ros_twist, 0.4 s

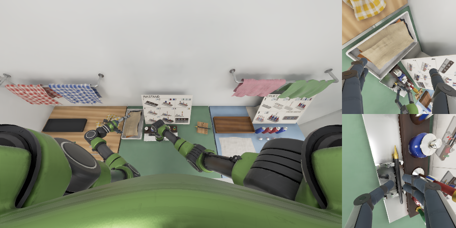R 389 90 46, 32 1 -95, 95 1 32, 17, tips 0 -19 146, 12 15 147, -12 15 147. L 435 370 187, 47 -32 -83, 64 -53 56, 126, tips 0 75 145, 12 -74 147, -12 -74 147. Base. Head 0 63. Camera 97 2 1019, 46 0 -89, 0 -100 0

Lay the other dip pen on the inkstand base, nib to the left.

right_twist: {linear: {x: -0.008, y: -0.054, z: 0.025}, angular: {x: 0.00, y: 0.00, z: 0.00}}
right_gripper: {position: 0.017}
right_thumb: {thumb_x: 0.000, thumb_y: 0.000, thumb_z: 0.000}
right_index: {index_x: 0.000, index_y: 0.000, index_z: 0.000}
right_middle: {middle_x: 0.000, middle_y: 0.000, middle_z: 0.000}
left_twist: {linear: {x: 0.000, y: -0.001, z: 0.001}, angular: {x: 0.00, y: 0.00, z: 0.00}}
left_gripper: {position: 0.126}
left_thumb: {thumb_x: 0.000, thumb_y: 0.000, thumb_z: 0.000}
left_index: {index_x: 0.000, index_y: 0.000, index_z: 0.000}
left_middle: {middle_x: 0.000, middle_y: 0.000, middle_z: 0.000}
cmd_vel: {linear: {x: 0.000, y: 0.000}, angular: {z: 0.000}}
head: {pan: 0.00, tilt: 0.00}
